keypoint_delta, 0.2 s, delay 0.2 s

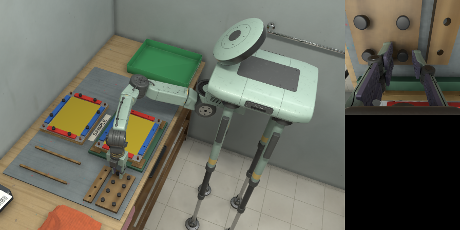R -121 1405 952, 0 100 0, -94 0 34, 30. Base. Camera 1457, 7 72 69, 100 -10 0

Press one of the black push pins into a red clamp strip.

R500500500472500510528500490 B500500500
